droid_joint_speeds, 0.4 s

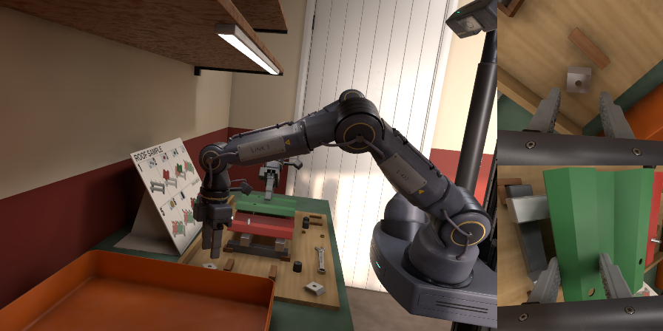R joints 13 39 17 89 11 53 -7, 521 -102 104, 0 63 -78, 0 78 63, 42. L joints 6 51 5 60 -25 70 44, 617 266 71, 0 0 -100, -61 79 0, 44. Torso joints 510. Base. Camera 428 1059 439, 14 -97 -19, -98 -16 9

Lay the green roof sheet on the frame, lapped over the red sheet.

[0.01, 0.00, 0.00, 0.00, 0.00, 0.00, -0.01, 0.71, -0.01, 0.00, 0.00, 0.01, 0.00, 0.00, 0.01, 0.60, 0.000, 0.000, 0.000, 0.000]
